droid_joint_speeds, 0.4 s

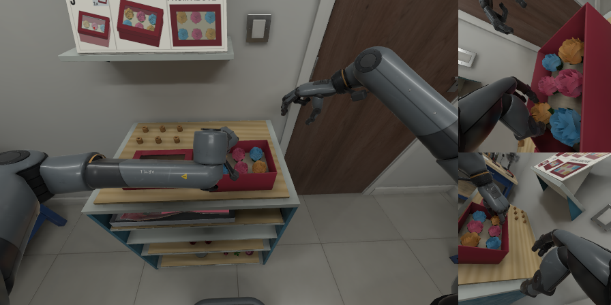R joints 45 68 -22 98 101 -70 -26, 620 -244 200, 9 15 -99, 53 83 17, 66, tips 17 5 123, 27 88 125, 6 88 125, -13 40 66. L joints 67 49 -78 123 22 -76 50, 562 11 101, 39 31 -87, -77 63 -13, 24, tips 17 -18 123, 26 -72 125, 6 -45 64, -14 -43 56. Torso joints 565. Base. Head -2 45. Camera 131 -3 522, 71 -2 -71, -3 -100 0

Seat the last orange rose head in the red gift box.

[0.00, 0.00, 0.00, 0.00, 0.00, 0.00, 0.00, 0.32, 0.000, 0.000, 0.000, 0.000, 0.000, 0.000, 0.000, 0.000, 0.000, 0.000, 0.000, 0.000, -0.02, -0.01, -0.02, -0.02, -0.03, 0.02, 0.01, 0.91, 0.000, 0.000, 0.000, 0.000, 0.000, 0.000, 0.000, 0.000, 0.000, 0.000, 0.000, 0.000, 0.001, 0.000, 0.000, 0.000, 0.00, 0.00]
